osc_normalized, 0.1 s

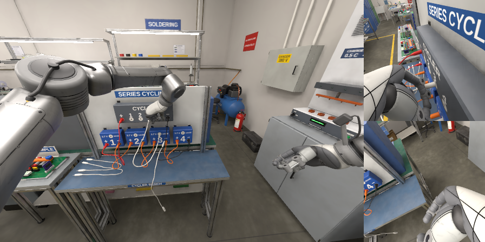R 416 -345 1030, 5 82 -58, 77 -40 -50, 10, tips 17 32 122, 18 70 124, 7 47 80, -11 44 72. L 736 75 1056, 40 -8 -91, 7 -99 11, 0, tips 18 -40 121, 25 -49 120, 7 -49 67, -11 -47 60. Base. Camera 146 -10 1341, 90 -7 -44, -8 -100 0

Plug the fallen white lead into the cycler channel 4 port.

[0.000, 0.000, 0.000, 0.000, 0.000, 0.000, 0.80, 0.000, 0.000, 0.000, 0.000, 0.000, 0.000, 0.000, 0.000, 0.000, 0.000, 0.000, 0.000, 0.009, -0.001, 0.004, 0.001, 0.014, 0.000, 1.00, 0.001, -0.015, -0.003, 0.005, 0.011, -0.003, 0.000, 0.000, 0.000, 0.000, 0.000, 0.000, 0.000, 0.000, 0.000]
